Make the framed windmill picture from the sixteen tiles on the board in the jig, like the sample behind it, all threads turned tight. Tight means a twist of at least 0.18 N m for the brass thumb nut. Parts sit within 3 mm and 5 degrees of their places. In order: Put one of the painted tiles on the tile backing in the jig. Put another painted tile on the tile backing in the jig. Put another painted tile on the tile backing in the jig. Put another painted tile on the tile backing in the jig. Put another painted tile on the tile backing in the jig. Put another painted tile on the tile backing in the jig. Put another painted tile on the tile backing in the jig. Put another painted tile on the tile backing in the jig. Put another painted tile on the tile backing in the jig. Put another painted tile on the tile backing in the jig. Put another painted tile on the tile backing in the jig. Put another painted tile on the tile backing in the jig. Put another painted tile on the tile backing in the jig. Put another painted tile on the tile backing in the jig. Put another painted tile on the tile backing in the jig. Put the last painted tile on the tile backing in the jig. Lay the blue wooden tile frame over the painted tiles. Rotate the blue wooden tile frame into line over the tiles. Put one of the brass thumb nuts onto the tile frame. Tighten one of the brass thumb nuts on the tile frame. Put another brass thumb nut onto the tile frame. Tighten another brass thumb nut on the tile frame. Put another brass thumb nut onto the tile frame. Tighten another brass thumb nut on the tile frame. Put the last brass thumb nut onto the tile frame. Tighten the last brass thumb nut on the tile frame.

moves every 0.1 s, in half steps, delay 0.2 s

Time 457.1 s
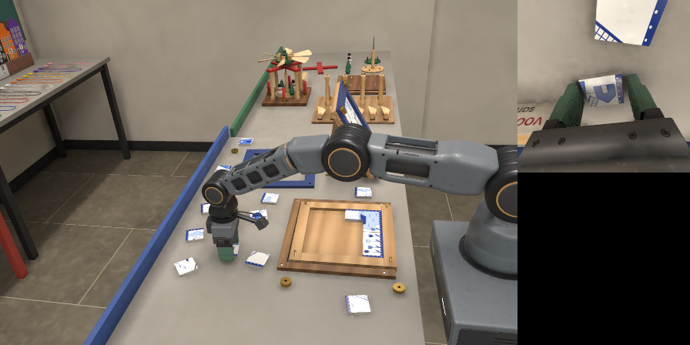C530 R465697483500600500489500401062e538614456

R500500500500500500493
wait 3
R500500500500500500493
R500500500500500500493
R500500500500500500493
hold
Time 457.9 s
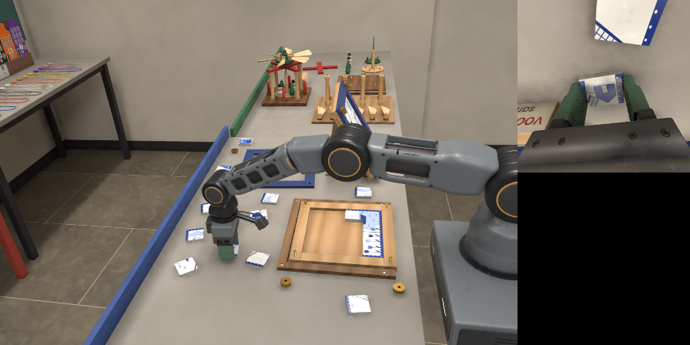C530 R465697483500600500489500401049e538614456

hold
R500500500500500500493
R500484500
R500456500
R518432497
R548416495500502500500
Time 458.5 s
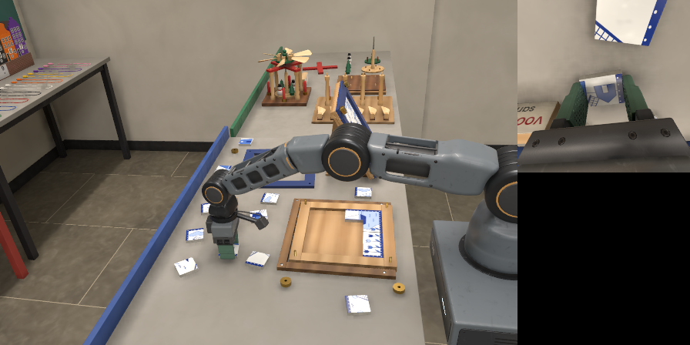C530 R465696483500600500489500401049e538613456

R579424491500504500500
R606450487
R621476484501504498500
R630492484
R632498483499504497500
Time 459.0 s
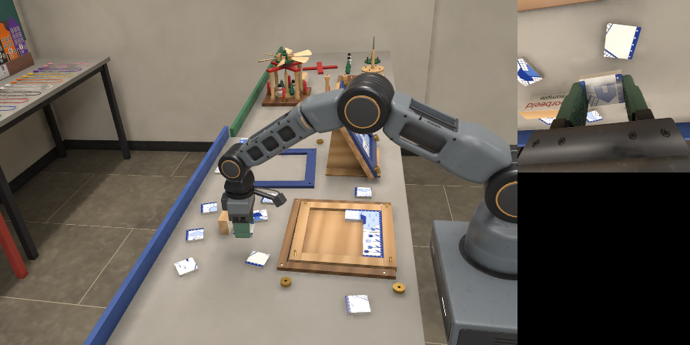C530 R480678481499600500488500401049e548584454

R632500483498506499500
R632502483
R634504484501504498500
R628508484501504498500
R614516485499504497500
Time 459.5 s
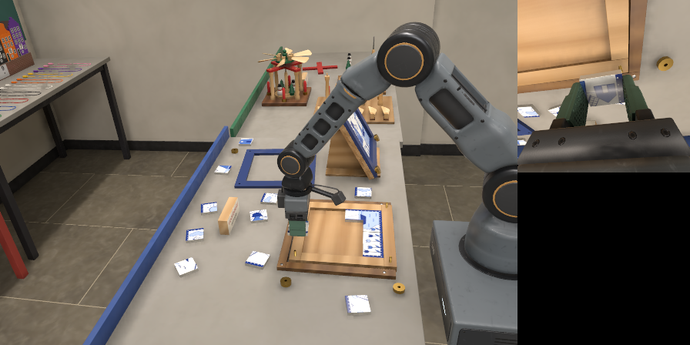C530 R515677477499600500484500401049e566563452

R594524489499504497500
R564526492500504500500
R537522496
R516512497
hold
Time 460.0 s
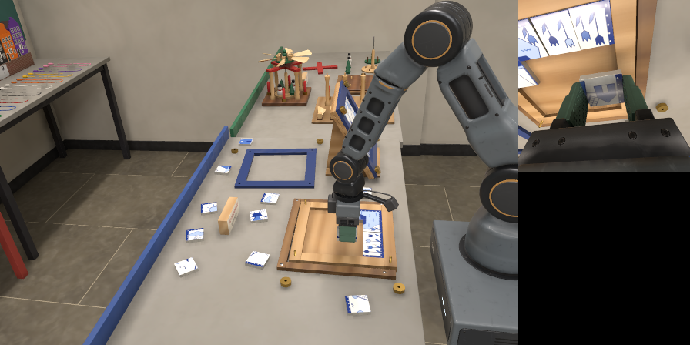C530 R543681473499600500480500402049e576557452

R500500500
hold
R499506502
R499524504
R498536506
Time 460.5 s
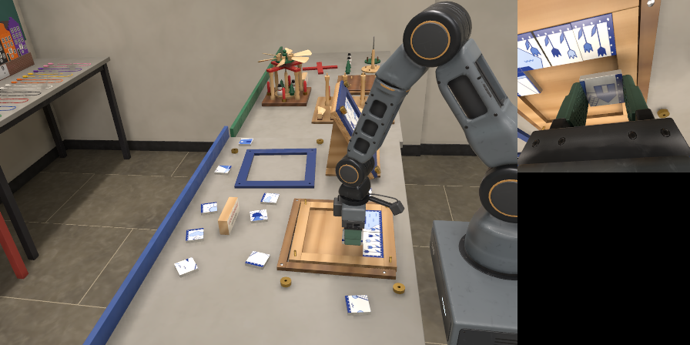C530 R545683473500600500480500402049e576557453

R498538506
R499532504
R500526500
R498516499
R499508496
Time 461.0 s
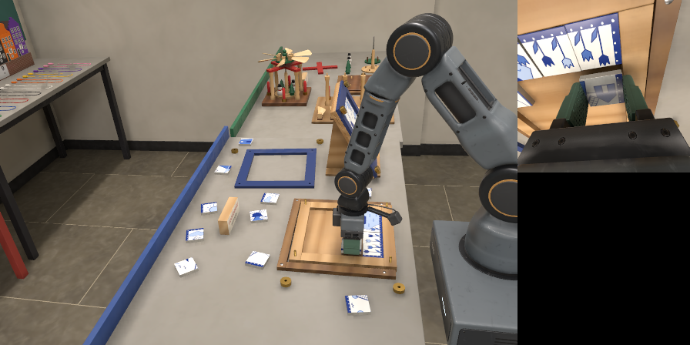C530 R545692474500600500480500402049e570562457

R502502494
R506500496
R507500498
hold
R503500499
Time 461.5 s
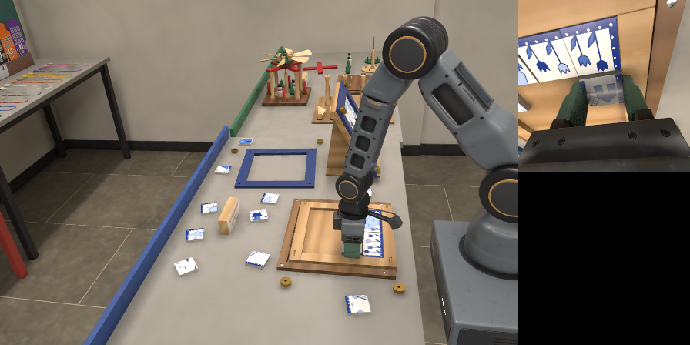C530 R545694473499600500480500402049e568564458

hold
hold
R501500498500500500513
hold
hold
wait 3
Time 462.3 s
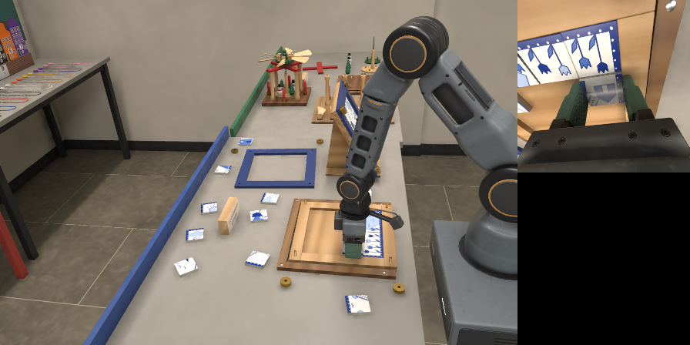C530 R546694473500600500480500402054e569564458

hold
hold
R499476502
R499450502
R500430500
R501426498
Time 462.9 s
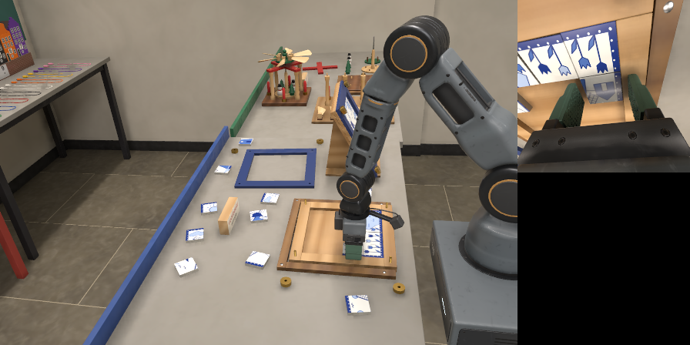C530 R546692473500600500480500402062e570562457

R500438500
R500458500
R500480500
R500494500
hold
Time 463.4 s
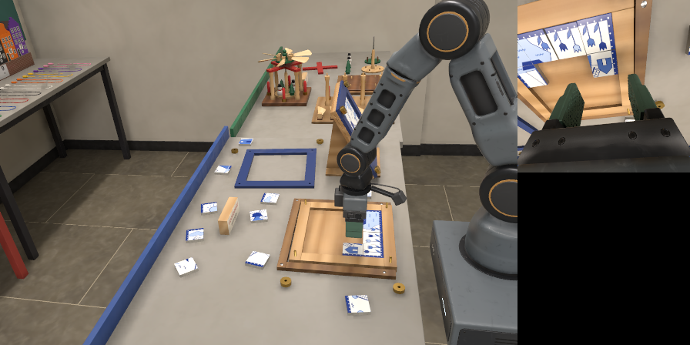C530 R546675473499600500480500402062e582553449

hold
B504500500
B514500500
B529500501
B543500501
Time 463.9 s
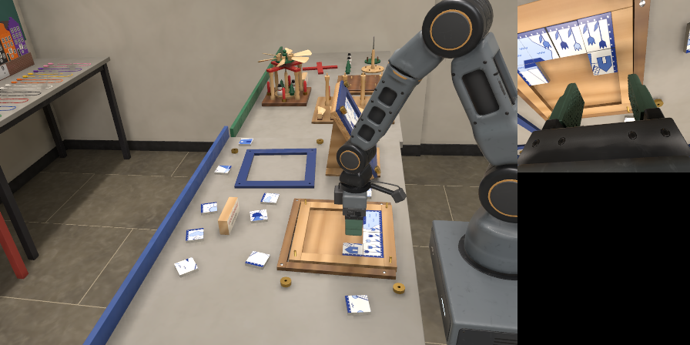C530 R545674473499600500480500402062e582552448

B553500500
R497500501 B558500500
B557500500
B552500500
B543500500
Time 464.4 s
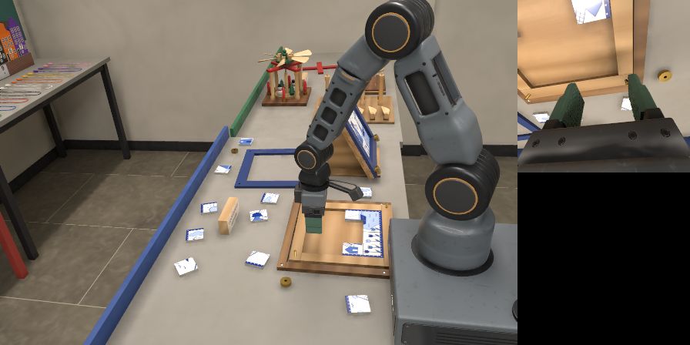C530 R519675478499600500480500402062e559552453

B530500500
B514500500
R504498499500500500500
hold
hold
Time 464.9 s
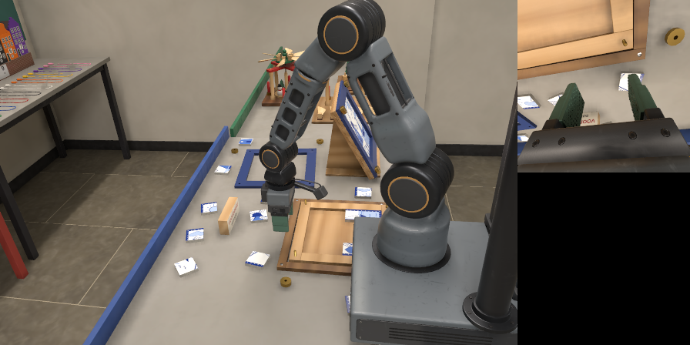C530 R503675482500600500480500402062e540553457

hold
hold
R480500521500478500500
R456502542500454500500
R432506566500440500500
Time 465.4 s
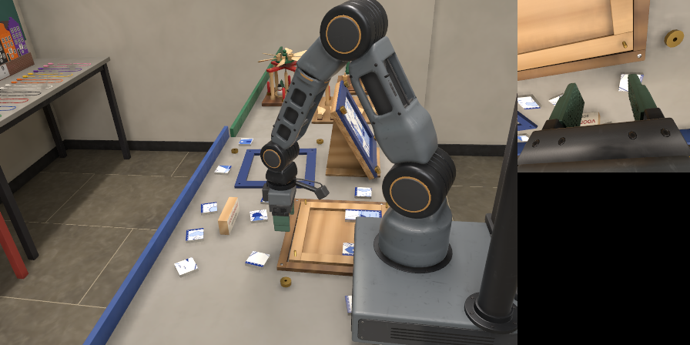C530 R503675482500600500482500402062e540553457

R416506582500432500500
R409504590501424498500
R406504593502420501500
R406504591502418501500
R407504589502416501500
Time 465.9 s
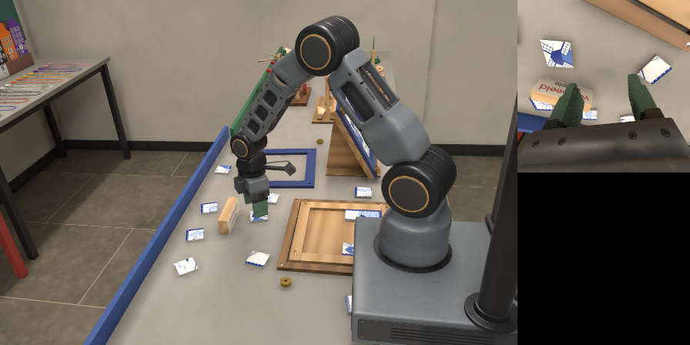C530 R482676502500600499542499409062e529562467

R406506591502416501500
R409510590500418500500
R415518583500422500500
R428524571502428501500
R448526550502436501500
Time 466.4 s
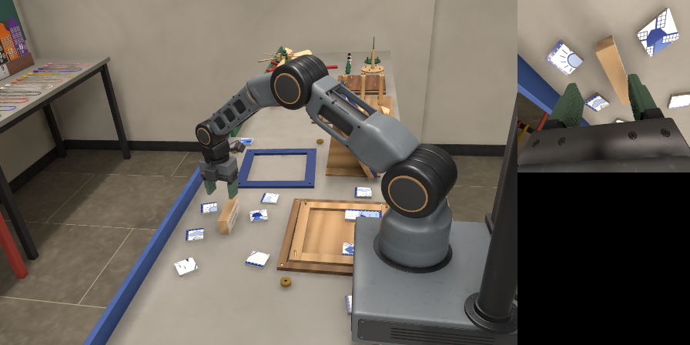C530 R458677526500600499593499464062e516583479

R469522530502446501500
R485514514501468503500
hold
hold
R500500500500500500500
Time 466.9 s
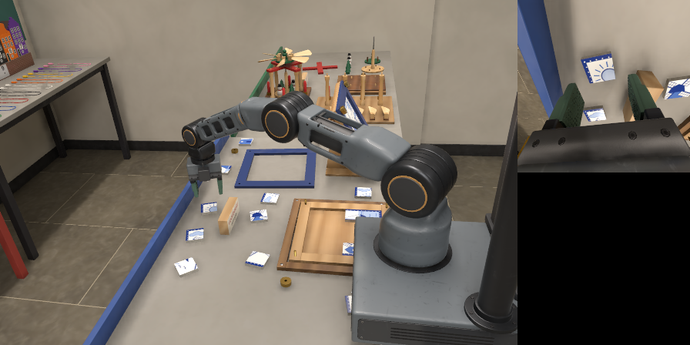C530 R448683536500600500600500509062e510605485

hold
hold
R494516498500498500500
R490534499
R490550499500498500500
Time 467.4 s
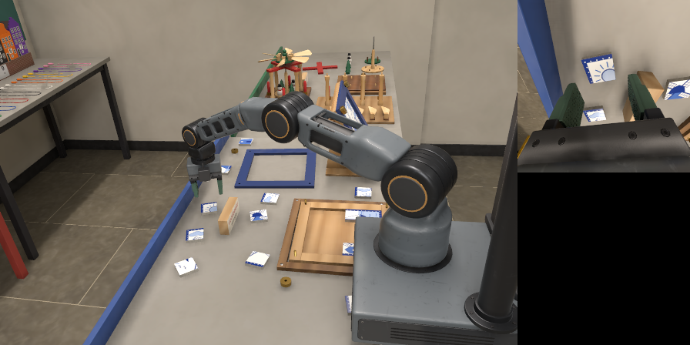C530 R447683536500600500600500510062e510605486

R494556500500498500500
R498548499
R498532499
R500514500
R500504500
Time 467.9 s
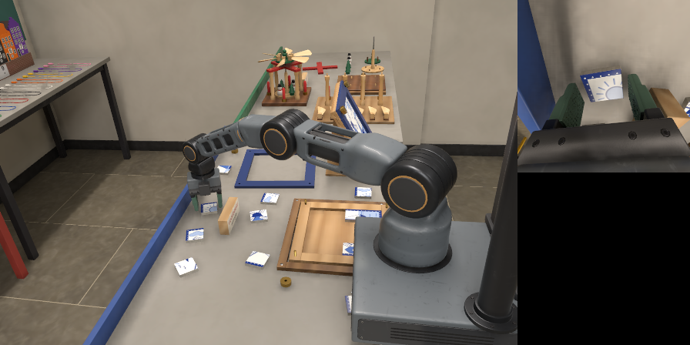C530 R446695535500600500599500511062e508616486

hold
hold
R500500500500500500493
hold
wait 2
R500500500500500500493
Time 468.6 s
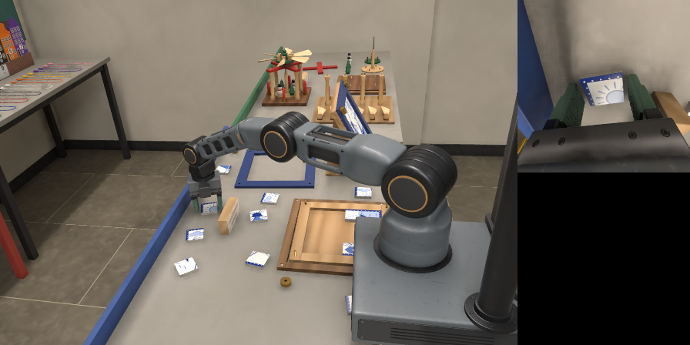C530 R446697535500600500599500511056e508617486

hold
R500500500500500500493
hold
R500500500500500500493
hold
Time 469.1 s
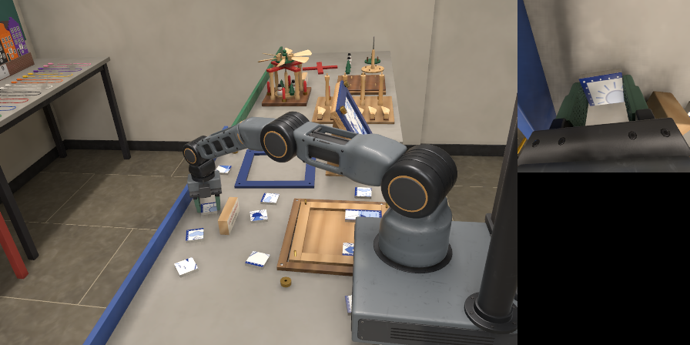C530 R446697535500600500599500511049e508617486

R500484500
R502454501
R518430497500502500500
R546422488500506500500
R571428482500508500500
R599450476500510500500
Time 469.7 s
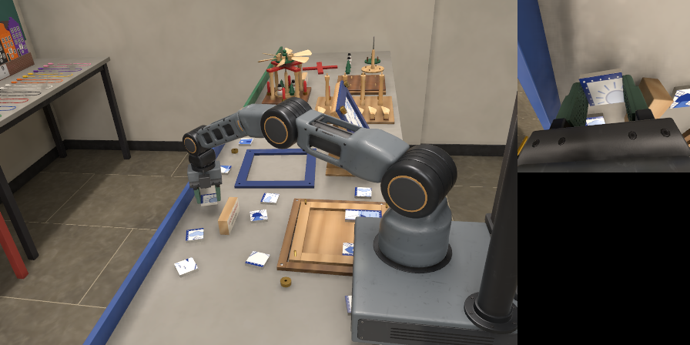C530 R448686535500600500599500510049e509608486

R623474472499512497500
R633490468499512497500
R635498467500514500500
R635500467500514500500
R635500469499514497500
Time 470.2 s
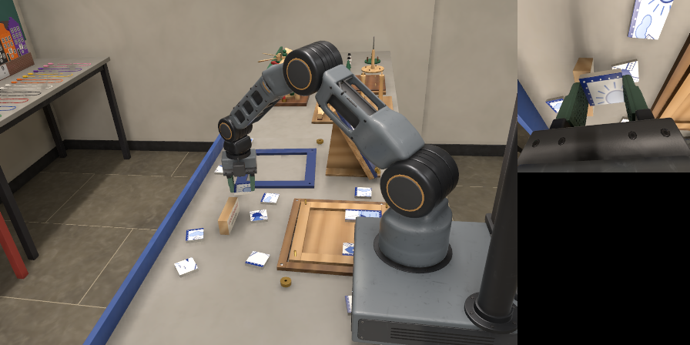C530 R478677528499600500600501500049e523577481

R635504469499514497500
R633508468498514499500
R621514471498512499500
R605520476501512498500
R573526482501510498500
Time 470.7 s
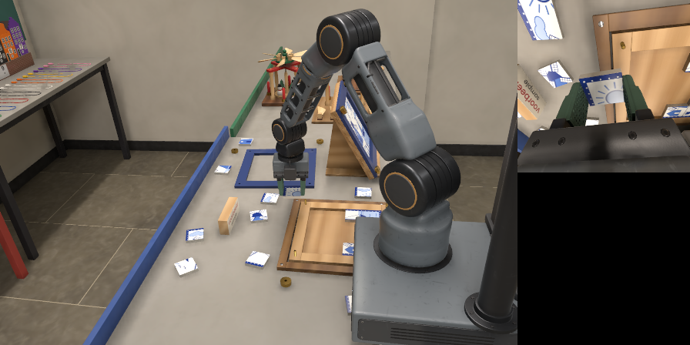C530 R513678519499600500599501487049e541561477

R544526489500508500500
R520516496
hold
hold
hold
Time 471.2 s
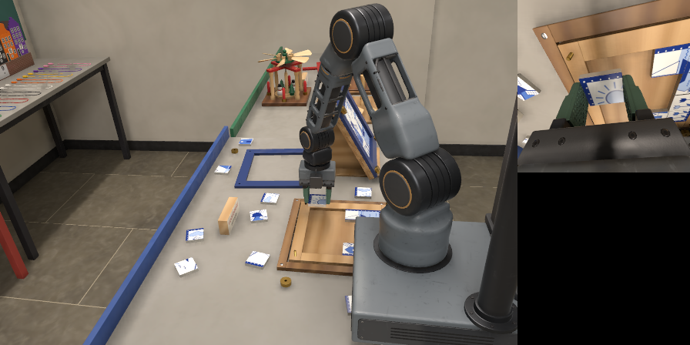C530 R528683516499600500598501480049e547559478

hold
R500504500
R501518496
R500532494
R500538494
R499536496
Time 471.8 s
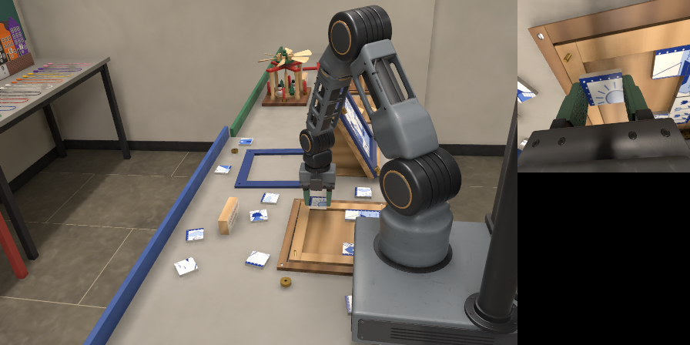C530 R528686515499600500598501480049e547560480

R501528498
R500520500
R497510501
R495504503
R496500505
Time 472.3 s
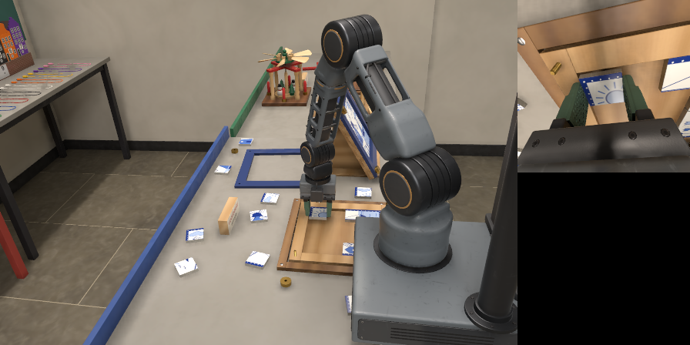C530 R528693514499600500598501480049e544566485

R499500508
R499500508500500500500
hold
hold
R499500502500500500513
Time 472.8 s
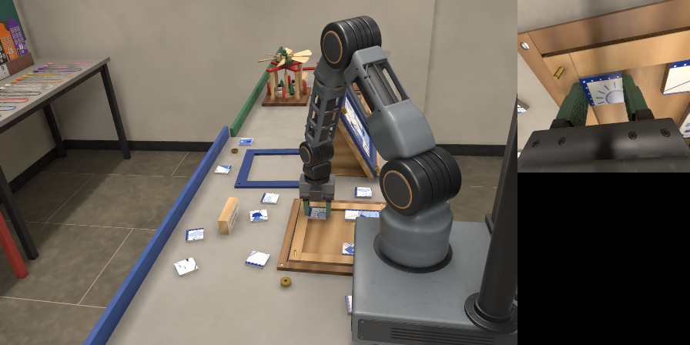C530 R527694516500600500598500480049e543566486

hold
hold
hold
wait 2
R500472500500506500500
R494444504500514500500
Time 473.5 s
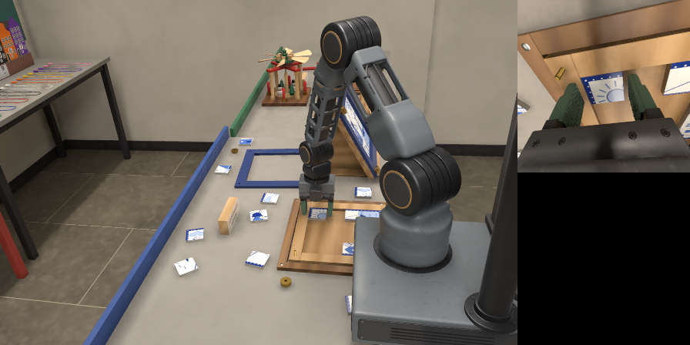C530 R527694516500600500598500480062e543566486

R474428521500536500500
R451430540500560500500
R430452557500580500500
R419476566500590500500
R413496570500594500500
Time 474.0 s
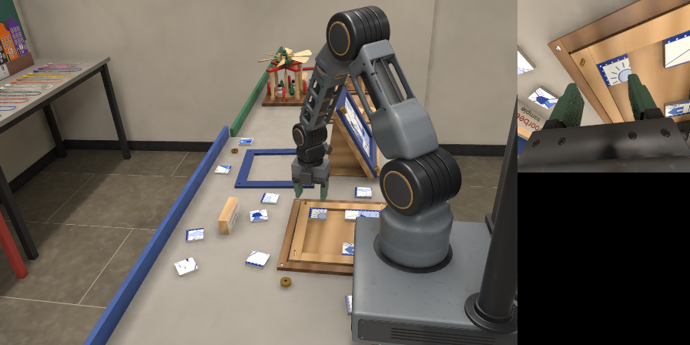C530 R522680520500600500589500455062e546560479

R414508568500596500500
R425516559499596502500
R440522547501592503500
R460522533502580501500
R474520521500566500500
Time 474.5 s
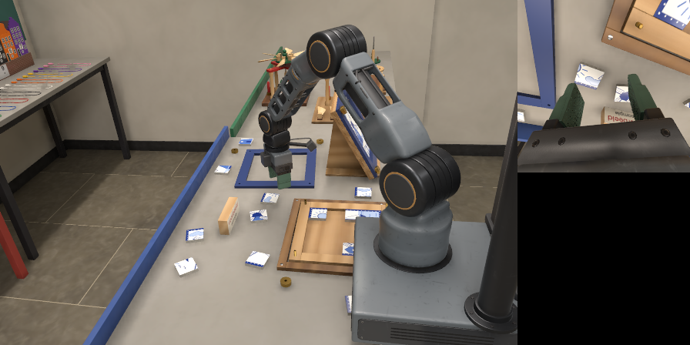C530 R500679538500600499524499403062e535572486

R488512511499540502500
R497506503
hold
hold
R498516499
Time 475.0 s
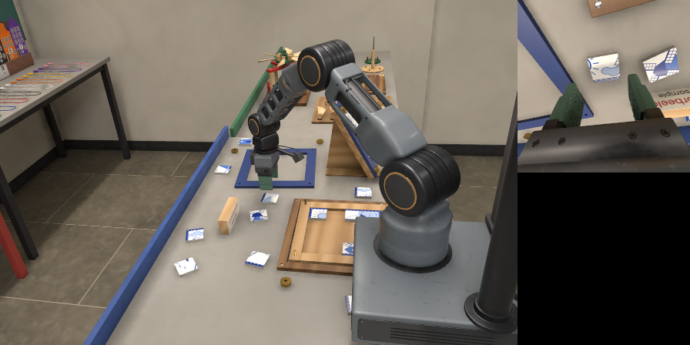C530 R494683543500600499476499403062e531579490

R498534499500502500500
R498550499
R498556499
R499548497
R501532498
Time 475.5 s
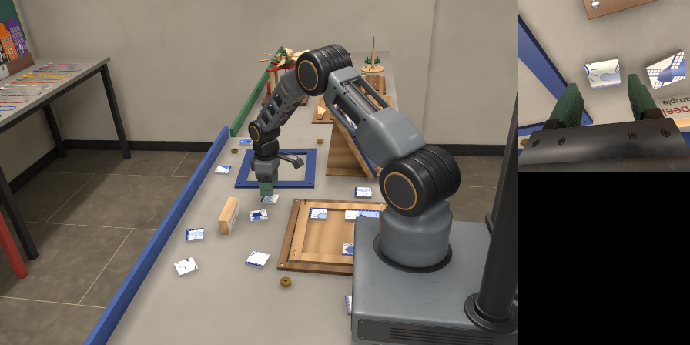C530 R493689543500600499475499403062e530582492

R500514500
hold
R500500500
hold
R502500501500500500493
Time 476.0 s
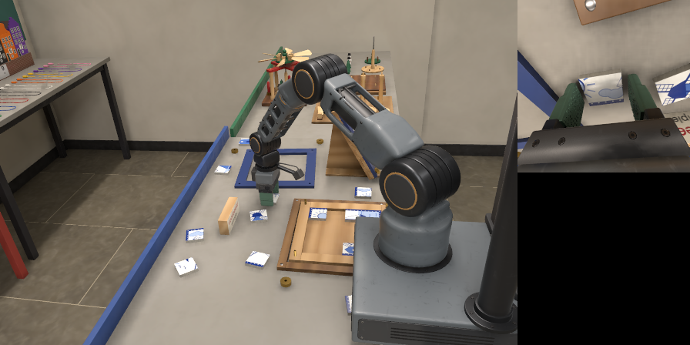C530 R493697543500600500475499403062e528587494

hold
R500500500
hold
R500500500500500500493
R500500500
R500500500500500500493
hold
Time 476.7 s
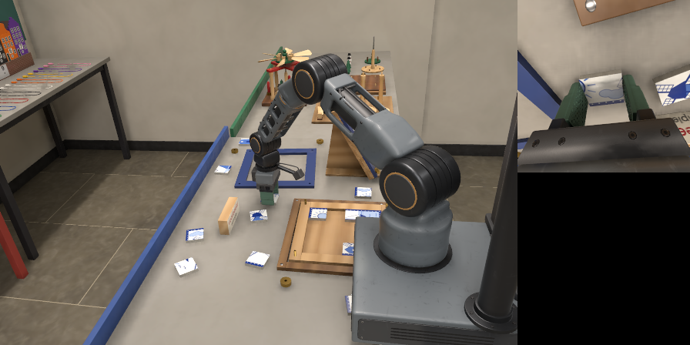C530 R493697543500600500475499403050e528587494

R500496500500500500493
R500472500
R504444495
R520420473
R540414450500498500500
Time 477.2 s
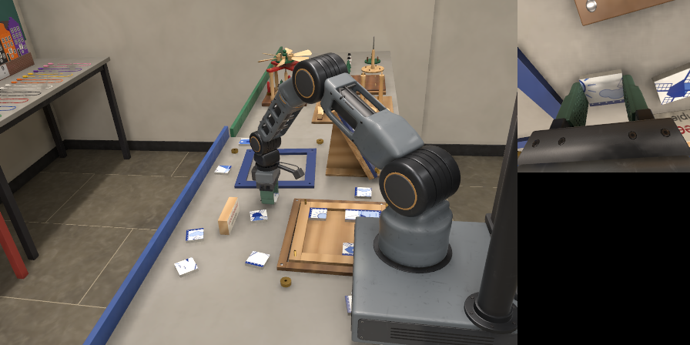C530 R493695543500600500475499403049e529586494

R561436425500496500500
R575466407
R580490400499496497500
R580502400
R573514408500496500500
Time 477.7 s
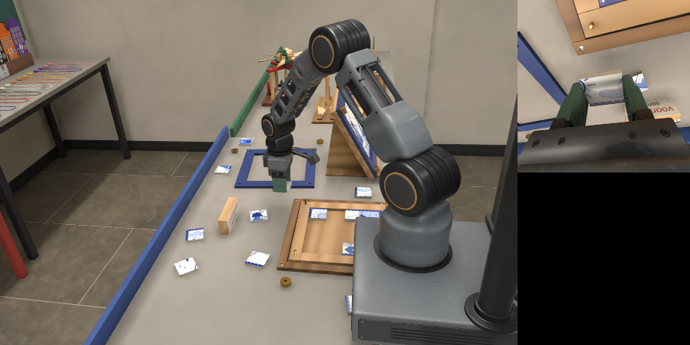C530 R505678527499600500477500403049e538565481

R565520420
R546524444498498499500
R528524467498498499500
R511516485
hold
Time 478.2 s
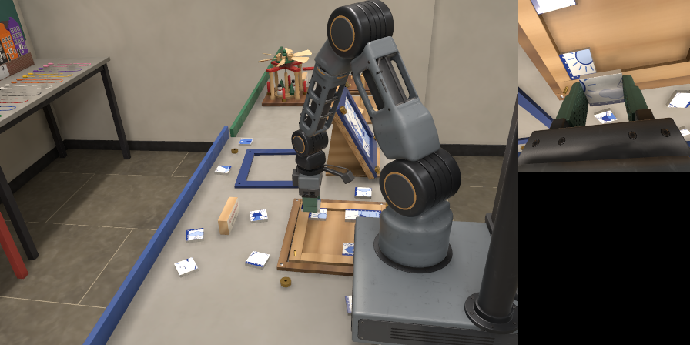C530 R523681505500600500479500402049e546557472

hold
hold
R503518497
R508534494
R508538496
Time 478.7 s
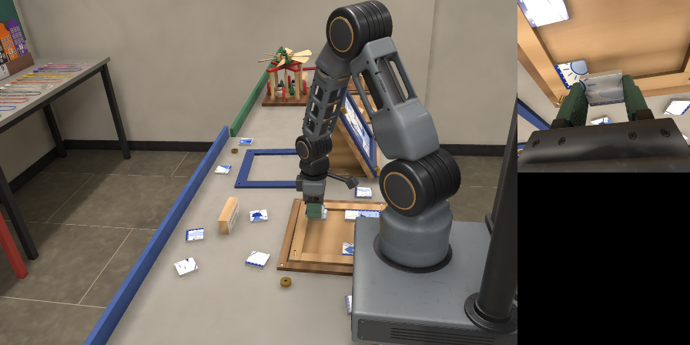C530 R525683503500600500480500402049e545557473

R503534497
R501528498
R500520500
R501510503
R501504504
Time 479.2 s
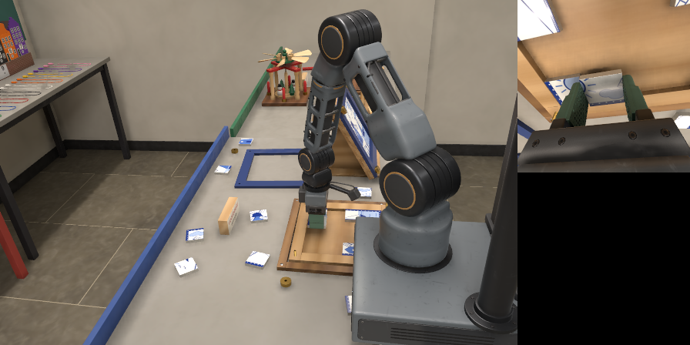C530 R526692502500600500480500402049e541562479

R496500505
R492500504
hold
hold
hold
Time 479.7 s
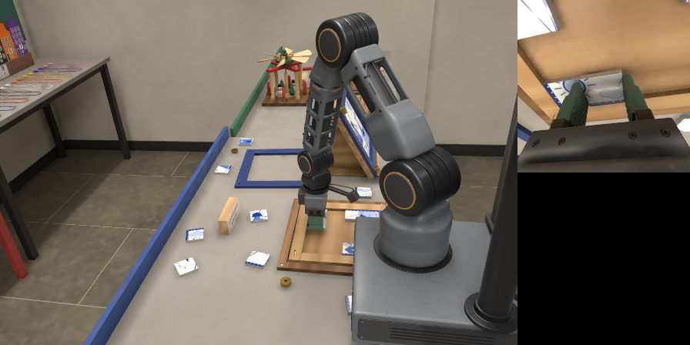C530 R525694503500600500480500402049e541564480

R500500500500500500513
hold
hold
hold
hold
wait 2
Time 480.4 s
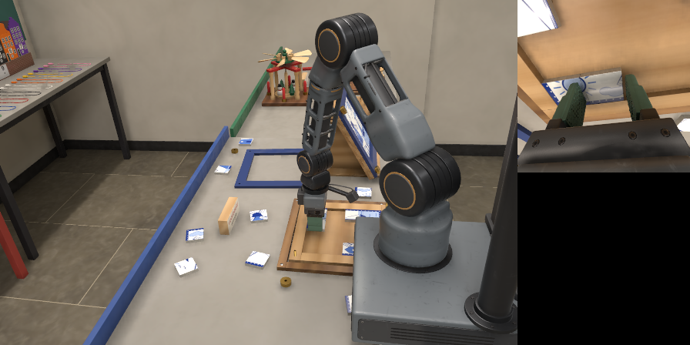C530 R525694503500600500480500402060e540564480

hold
R501470503500506500500
R508440507500514500500
R534426530500536500500
R563432559500560500500
R583454580500576500500
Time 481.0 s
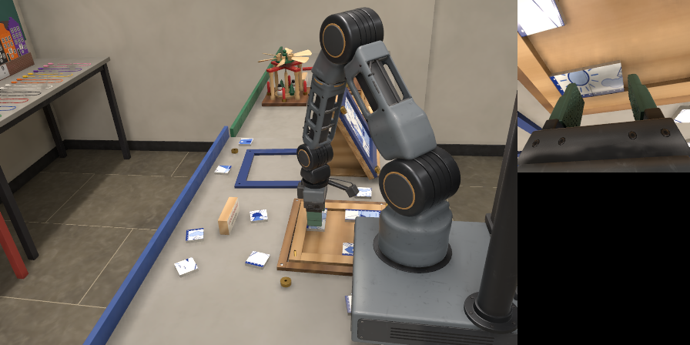C530 R526687504500600500475500403062e544560476

R595480589500586500500
R600498592501594498500
R599506594501596498500
R592514585500594500500
R579520573500588500500
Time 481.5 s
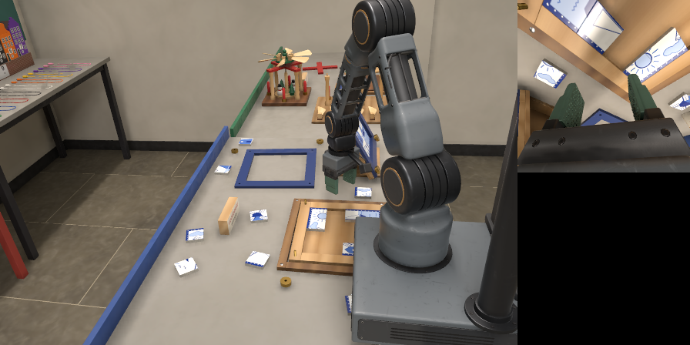C530 R547677524499600500418500442062e559557479

R556526552501578498500
R535526535501566498500
R516518516500540500500
hold
hold
